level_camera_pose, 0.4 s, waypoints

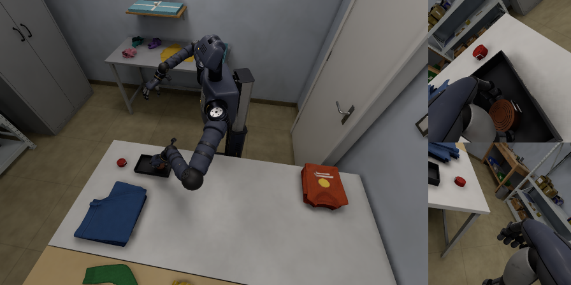R -431 915 1156, -13 98 -11, -75 -18 -64, 71, tips 15 4 124, 21 89 125, 4 90 125, -13 90 121, -26 88 109. L -324 1075 676, 0 100 0, 99 0 -16, 49, tips 15 -14 124, 24 -77 125, 6 -78 125, -10 -43 56, -22 -42 51. Base. Camera 1908, 1 78 63, 100 -2 0
R392729539487598489425482436071t500500500i500500500m500500500r500500500l500500500 L419769419500600500599500484049t500500500i500500500m500500500r500500500l500500500 B500500500

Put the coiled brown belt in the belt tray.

R392729539487598488426482436071l499503500 L419771419500600500599500483034t502483497i499508499m500508498 B501500500
